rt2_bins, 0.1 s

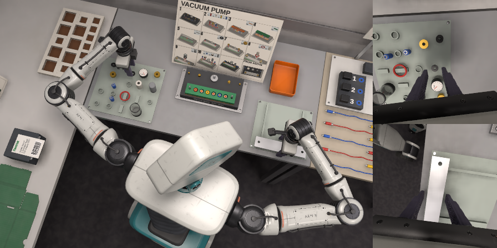R 398 -271 877, 0 0 -100, 98 22 0, 61. L 421 449 905, 0 0 -100, 95 31 0, 40. Base. Camera -69 -76 2267, 26 14 -96, 45 -89 -1

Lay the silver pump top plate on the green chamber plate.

0 128 128 128 128 128 128 185 128 128 128 128 128 128 175 128 128 128
